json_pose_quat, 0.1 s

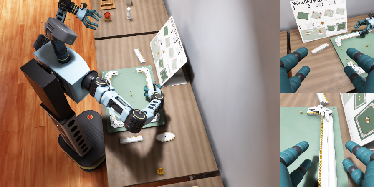R 410 -339 72, 53 62 -58, 76 -65 0, 60, tips 19 -38 131, 19 38 131, -19 36 132, -19 -36 132. L 426 153 348, 43 -73 -53, -86 -50 0, 63, tips 19 40 131, 19 -39 131, -19 -39 131, -19 39 131. Base. Camera -342 -865 1486, 40 34 -85, 65 -76 1
{"right": {"position": [0.410, -0.339, 0.072], "rotation": [0.193, -0.805, -0.373, -0.418], "gripper": 0.060, "thumb": [0.019, -0.038, 0.131], "index": [0.019, 0.038, 0.131], "middle": [-0.019, 0.036, 0.132], "ring": [-0.019, -0.036, 0.132]}, "left": {"position": [0.426, 0.153, 0.348], "rotation": [0.242, 0.759, -0.435, 0.421], "gripper": 0.063, "thumb": [0.019, 0.040, 0.131], "index": [0.019, -0.039, 0.131], "middle": [-0.019, -0.039, 0.131], "ring": [-0.019, 0.039, 0.131]}, "base": [0.000, 0.000, 0.000]}

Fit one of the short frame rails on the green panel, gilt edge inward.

{"right": {"position": [0.415, -0.325, 0.114], "rotation": [0.193, -0.805, -0.374, -0.418], "gripper": 0.059, "index": [0.019, 0.037, 0.131], "middle": [-0.019, 0.039, 0.132], "ring": [-0.019, -0.039, 0.131]}, "left": {"rotation": [0.242, 0.758, -0.435, 0.421], "middle": [-0.019, -0.040, 0.131], "ring": [-0.019, 0.040, 0.131]}}
